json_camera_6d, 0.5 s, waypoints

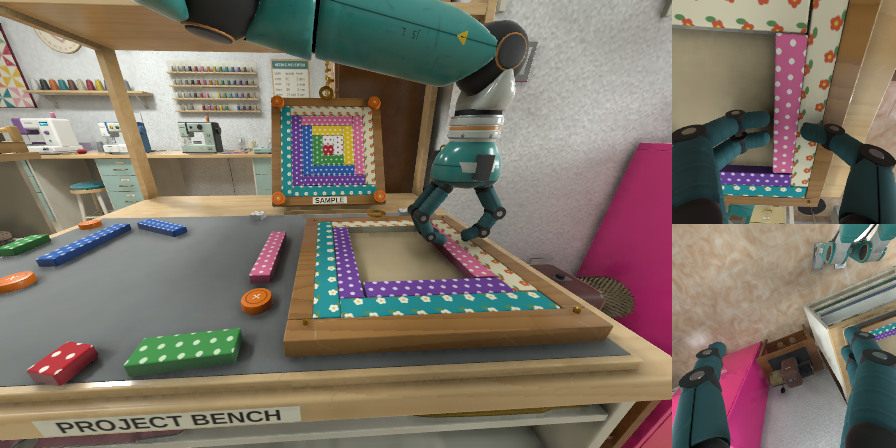R 458 -116 -84, 0 93 37, -95 -11 28, 126, tips 0 -75 146, 12 74 147, -12 74 147. L 179 26 351, 0 93 38, 100 -2 5, 30, tips 0 25 130, 12 -22 131, -12 -22 131. Base. Head 18 22. Camera 195, 0 -93 -37
{"right": {"position": [0.458, -0.116, -0.084], "rotation": [-0.302, 0.356, -0.884, -0.953, -0.110, 0.282], "gripper": 0.126, "thumb": [0.000, -0.075, 0.146], "index": [0.012, 0.074, 0.147], "middle": [-0.012, 0.074, 0.147]}, "left": {"position": [0.179, 0.026, 0.351], "rotation": [-0.058, -0.375, 0.925, 0.998, -0.022, 0.054], "gripper": 0.030, "thumb": [0.000, 0.025, 0.130], "index": [0.012, -0.022, 0.131], "middle": [-0.012, -0.022, 0.131]}, "base": [0.000, 0.000, 0.000], "head": [0.309, 0.384]}

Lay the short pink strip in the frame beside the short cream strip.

{"right": {"position": [0.458, -0.116, -0.084], "rotation": [-0.303, 0.356, -0.884, -0.953, -0.110, 0.282], "gripper": 0.126, "thumb": [0.000, -0.075, 0.146], "index": [0.012, 0.074, 0.147], "middle": [-0.012, 0.074, 0.147]}, "left": {"position": [0.001, 0.016, 0.346], "rotation": [-0.051, -0.379, 0.924, 0.997, -0.079, 0.023], "gripper": 0.035, "thumb": [0.000, 0.026, 0.130], "index": [0.012, -0.025, 0.130], "middle": [-0.012, -0.025, 0.131]}, "base": [0.000, 0.000, 0.000], "head": [0.308, 0.384]}
